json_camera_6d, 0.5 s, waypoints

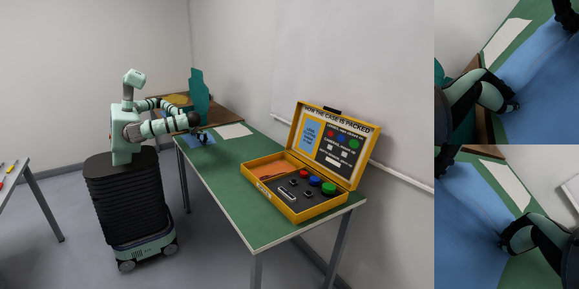R -108 -18 1659, 4 89 46, 90 -24 37, 4, tips 13 32 103, 17 47 104, 4 49 104. L -179 -85 1796, 4 89 46, -90 23 -36, 10, tips 13 -19 105, 18 -39 104, 3 -44 105. Base. Camera 1556, -4 -89 -46
{"right": {"position": [-0.108, -0.018, 1.659], "rotation": [-0.436, -0.398, 0.807, 0.899, -0.237, 0.369], "gripper": 0.004, "thumb": [0.013, 0.032, 0.103], "index": [0.017, 0.047, 0.104], "middle": [0.004, 0.049, 0.104]}, "left": {"position": [-0.179, -0.085, 1.796], "rotation": [0.427, 0.400, -0.811, -0.903, 0.230, -0.362], "gripper": 0.010, "thumb": [0.013, -0.019, 0.105], "index": [0.018, -0.039, 0.104], "middle": [0.003, -0.044, 0.105]}, "base": [0.000, 0.000, 0.000]}

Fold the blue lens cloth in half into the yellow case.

{"right": {"position": [-0.108, -0.013, 1.660], "rotation": [-0.436, -0.398, 0.807, 0.899, -0.235, 0.370], "gripper": 0.060, "thumb": [0.013, 0.002, 0.103], "index": [0.018, 0.077, 0.104], "middle": [0.004, 0.076, 0.104]}, "left": {"position": [-0.180, -0.081, 1.796], "rotation": [0.427, 0.405, -0.808, -0.903, 0.238, -0.358], "gripper": 0.048, "thumb": [0.013, -0.009, 0.104], "index": [0.017, -0.072, 0.104], "middle": [0.003, -0.067, 0.106]}, "base": [0.000, 0.000, 0.000]}
